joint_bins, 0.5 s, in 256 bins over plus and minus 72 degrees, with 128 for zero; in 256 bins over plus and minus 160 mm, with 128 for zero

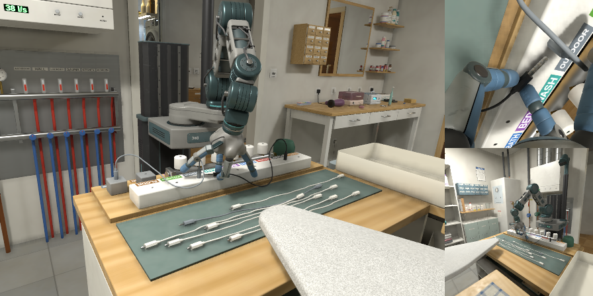R joints -26 48 30 114 12 55 170, 441 -72 853, -36 1 -93, -87 36 34, 9, tips 0 -13 156, 111 0 148, 0 15 157, -112 0 148. Torso joints 587. Base. Camera 1155 -541 1180, -80 53 -28, 54 84 4

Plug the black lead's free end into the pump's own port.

120 102 146 120 174 125 124 0 128 128 128 128 128 128 128 128 128 128 128 128 128 128 128 128
